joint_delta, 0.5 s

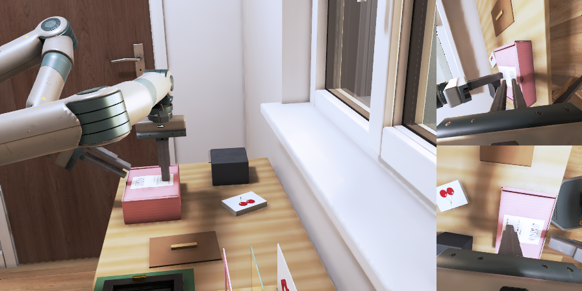R joints 101 22 -99 84 -79 86 -10, 669 -94 841, 0 0 -100, -95 32 0, 0. L joints 113 9 -118 134 36 -80 32, 564 -58 868, 78 -26 -57, -54 19 -82, 14. Torso joints 529. Base. Camera 359 -1220 1352, 36 87 -35, 92 -40 -5

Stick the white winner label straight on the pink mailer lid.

R513513508601506498582527 L543543510560525500502563 B500500500
